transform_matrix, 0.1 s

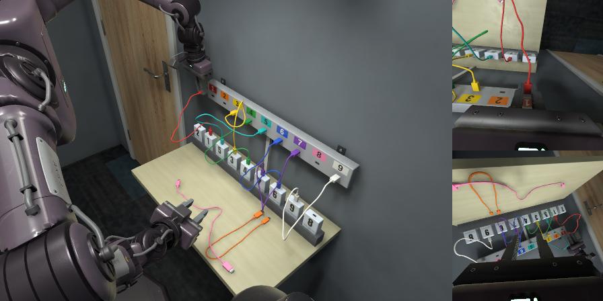R 347 -213 156, 74 56 -39, -49 83 26, 36. L 550 207 249, 15 4 -99, -22 98 0, 15. Base. Camera 174 -732 796, 35 69 -63, 89 -45 0
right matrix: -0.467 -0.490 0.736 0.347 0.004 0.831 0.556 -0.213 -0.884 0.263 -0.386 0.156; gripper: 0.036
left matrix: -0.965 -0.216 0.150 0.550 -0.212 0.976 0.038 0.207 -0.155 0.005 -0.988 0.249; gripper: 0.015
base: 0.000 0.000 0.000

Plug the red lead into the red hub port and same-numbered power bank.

right matrix: -0.470 -0.494 0.731 0.346 0.003 0.828 0.561 -0.221 -0.882 0.266 -0.388 0.153
left matrix: -0.964 -0.215 0.154 0.558 -0.212 0.977 0.036 0.208 -0.158 0.002 -0.987 0.221; gripper: 0.000
